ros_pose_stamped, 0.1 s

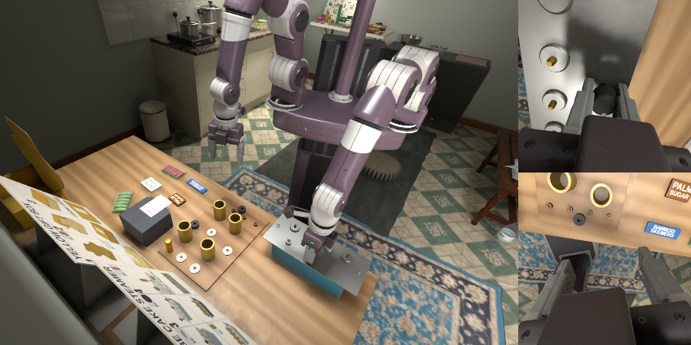R 287 -323 232, 0 0 -100, 0 -100 0, 80. L 464 -3 97, 0 0 -100, 94 -35 0, 27. Base. Camera 928 -77 746, -75 -16 -64, -26 96 6
right_pose: {position: {x: 0.2872, y: -0.3232, z: 0.2317}, orientation: {x: 1.000, y: -0.002, z: 0.002, w: 0.001}}
right_gripper: {position: 0.0800}
left_pose: {position: {x: 0.4636, y: -0.0033, z: 0.0965}, orientation: {x: -0.820, y: -0.572, z: -0.001, w: 0.001}}
left_gripper: {position: 0.0272}
base: {forward: 0.0000, left: 0.0000, turn_left: 0.000}

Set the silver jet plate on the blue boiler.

right_pose: {position: {x: 0.2944, y: -0.3270, z: 0.2214}, orientation: {x: 1.000, y: -0.002, z: 0.002, w: 0.001}}
right_gripper: {position: 0.0750}
left_pose: {position: {x: 0.4633, y: -0.0037, z: 0.0983}, orientation: {x: -0.820, y: -0.572, z: -0.001, w: 0.002}}
left_gripper: {position: 0.0452}
